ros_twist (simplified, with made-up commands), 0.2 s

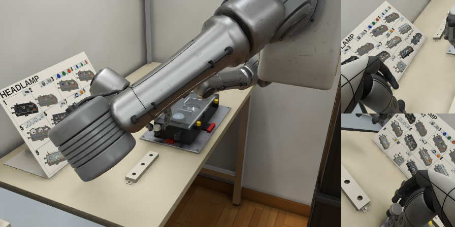R 470 -40 81, 0 -1 -100, 96 30 -1, 26, tips 15 29 134, 26 72 136, 7 73 135, -11 47 60. L 534 181 143, 0 0 -100, -88 48 0, 13, tips 16 -30 122, 18 -72 123, 7 -47 80, -11 -44 71. Base. Camera -32 906 694, 38 -80 -47, -90 -43 -1

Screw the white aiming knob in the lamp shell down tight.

right_twist: {linear: {x: 0.000, y: 0.000, z: 0.000}, angular: {x: 0.02, y: 0.00, z: 2.08}}
right_gripper: {position: 0.030}
right_thumb: {thumb_x: 0.000, thumb_y: 0.000, thumb_z: 0.000}
right_index: {index_x: 0.000, index_y: 0.006, index_z: 0.000}
right_middle: {middle_x: 0.000, middle_y: 0.000, middle_z: 0.000}
right_ring: {ring_x: 0.000, ring_y: -0.009, ring_z: 0.021}
left_twist: {linear: {x: 0.000, y: -0.002, z: 0.000}, angular: {x: 0.00, y: 0.00, z: 0.00}}
left_gripper: {position: 0.013}
left_thumb: {thumb_x: 0.000, thumb_y: 0.000, thumb_z: 0.000}
left_index: {index_x: 0.000, index_y: 0.000, index_z: 0.000}
left_middle: {middle_x: 0.000, middle_y: 0.000, middle_z: 0.000}
left_ring: {ring_x: 0.000, ring_y: 0.000, ring_z: 0.000}
cmd_vel: {linear: {x: 0.000, y: 0.000}, angular: {z: 0.00}}
